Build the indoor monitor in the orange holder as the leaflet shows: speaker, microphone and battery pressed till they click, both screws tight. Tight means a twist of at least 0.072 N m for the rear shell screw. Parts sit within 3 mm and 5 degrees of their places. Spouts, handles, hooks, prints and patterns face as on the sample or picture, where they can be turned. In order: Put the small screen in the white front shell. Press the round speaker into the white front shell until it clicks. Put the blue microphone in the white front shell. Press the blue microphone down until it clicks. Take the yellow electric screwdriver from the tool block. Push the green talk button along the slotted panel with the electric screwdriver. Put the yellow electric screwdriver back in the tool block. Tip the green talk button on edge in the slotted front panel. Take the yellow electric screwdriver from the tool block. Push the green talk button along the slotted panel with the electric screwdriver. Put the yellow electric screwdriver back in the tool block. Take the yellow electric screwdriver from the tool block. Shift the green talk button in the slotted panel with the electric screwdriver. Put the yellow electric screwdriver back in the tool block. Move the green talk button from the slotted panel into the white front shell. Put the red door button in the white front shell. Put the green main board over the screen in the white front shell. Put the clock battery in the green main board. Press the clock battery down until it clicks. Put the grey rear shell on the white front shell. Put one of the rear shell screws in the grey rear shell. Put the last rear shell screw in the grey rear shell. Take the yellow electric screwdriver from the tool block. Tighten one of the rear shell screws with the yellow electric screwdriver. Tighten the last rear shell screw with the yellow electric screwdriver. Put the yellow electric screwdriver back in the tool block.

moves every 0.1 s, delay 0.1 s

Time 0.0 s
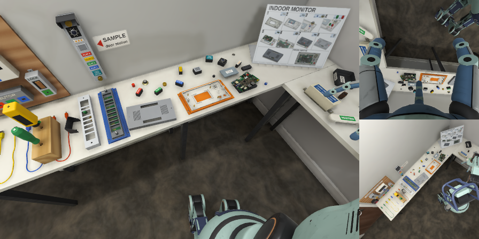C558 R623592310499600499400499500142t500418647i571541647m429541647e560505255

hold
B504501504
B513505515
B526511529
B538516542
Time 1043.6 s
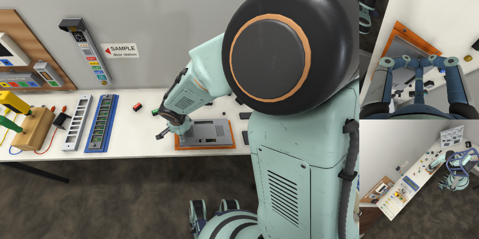C558 R501656330510598518484484597003t500491633i509505633m491505632e525521283

R501505500
R500506500
R500505499
R500504499
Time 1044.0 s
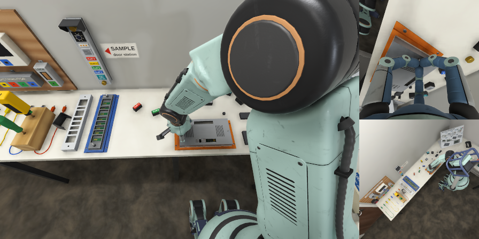C558 R501658330509598517484484598003t500491633i509505633m491505632e525522284

R500504500
R500504501
R500503500
Rm502498499
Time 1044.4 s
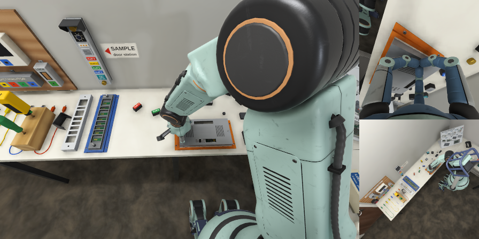C558 R501659330509598517484484597000t500492632i508504632m493504631e524523285

R500501500499500500500i497499498m501499500
R500500500t500501500
Rt500503501i500500501m502499502
Rt500492501i506503501m494504502
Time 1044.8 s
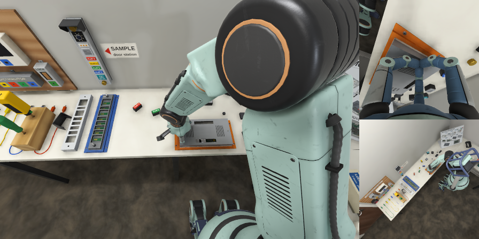C558 R501660330509598517484485598000t500493632i507504632m493504631e524523285

Rt500491500i507504500m491505501
Rm490505501
Rm492504501
R500499500m498501500
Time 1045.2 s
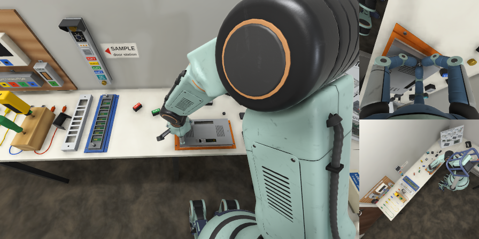C558 R501660330509598517484485598016t500484633i514508632m485509632e524523285

Rm501499500
R500499500
Rm502499500
hold
hold
